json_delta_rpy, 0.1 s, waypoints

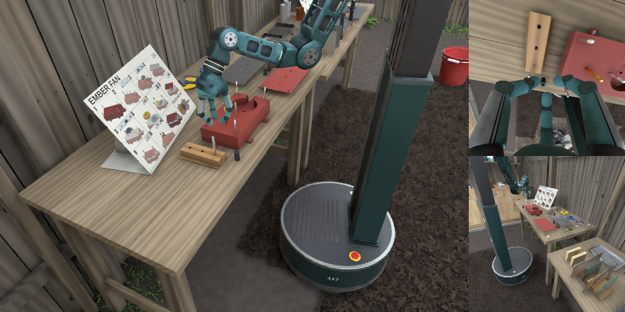R 455 271 968, 0 0 -100, -54 -84 0, 26, tips 0 -22 153, 18 11 153, -18 10 152. Base. Camera 161 1105 1543, 22 -74 -64, -97 -23 -6

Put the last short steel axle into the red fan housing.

{"arm": {"position": {"x": 0.8, "y": 38.5, "z": -14.0}, "rotation": {"roll": 0.5, "pitch": -0.1, "yaw": 2.5}, "thumb": {"thumb_x": 0.0, "thumb_y": -0.2, "thumb_z": -0.1}, "index": {"index_x": 0.2, "index_y": -0.2, "index_z": 0.0}, "middle": {"middle_x": -0.2, "middle_y": -0.2, "middle_z": 0.0}}}
